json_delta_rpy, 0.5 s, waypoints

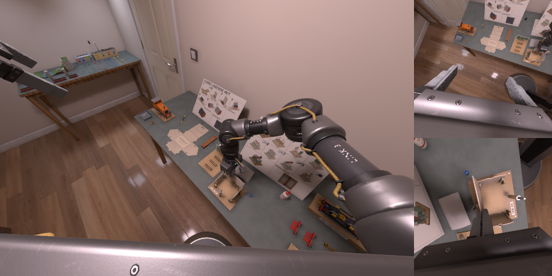R 456 -114 128, -16 -16 -97, -71 70 0, 1. L 405 370 665, 51 -5 -86, -55 -79 -28, 110. Base. Camera 127 4 806, 64 3 -76, 4 -100 0

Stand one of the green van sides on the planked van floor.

{"right": {"position": {"x": 1.3, "y": 0.7, "z": -28.0}, "rotation": {"roll": -1.0, "pitch": 0.8, "yaw": 0.0}, "grip": 0.00}, "left": {"position": {"x": -0.1, "y": -0.3, "z": 0.1}}}
